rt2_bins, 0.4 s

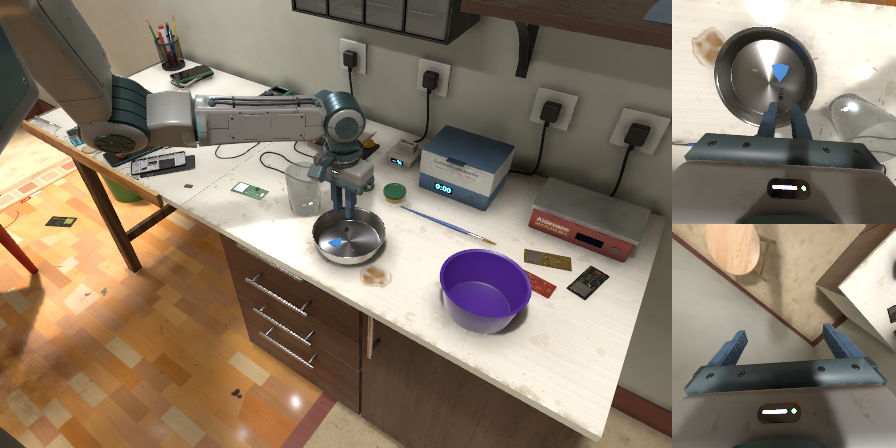R 725 -239 365, 0 0 -100, 0 100 0, 110. L 432 471 71, -1 -1 -100, -70 72 0, 20. Camera 324 -224 682, 9 73 -68, 99 -16 -3

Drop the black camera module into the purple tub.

0 128 128 128 128 128 128 0 129 127 120 128 127 130 209
